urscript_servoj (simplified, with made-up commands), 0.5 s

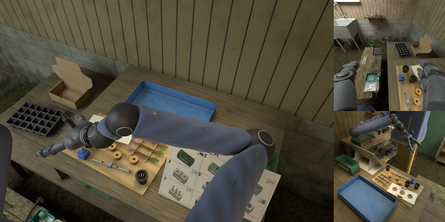R joints 75 19 -67 140 -64 -27 -150, 448 255 357, 13 82 -56, 98 -19 -5, 152, tips 0 -92 177, 15 90 178, -15 90 178. Torso joints 788. Base. Camera 81 -290 1068, 63 25 -74, 36 -93 -1
servoj([1.3074, 0.3229, -1.1729, 2.4486, -1.1252, -0.4793, -2.6266])
rq_move(0)
set_thumb([0.000, -0.092, 0.177])
set_index([0.015, 0.090, 0.178])
set_middle([-0.015, 0.090, 0.178])
set_torso([0.788])
set_base([0.000, 0.000, 0.0000])

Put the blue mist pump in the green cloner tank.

servoj([1.3148, 0.3149, -1.1762, 2.4544, -1.1312, -0.4863, -2.6121])
set_base([0.073, -0.055, 0.1764])
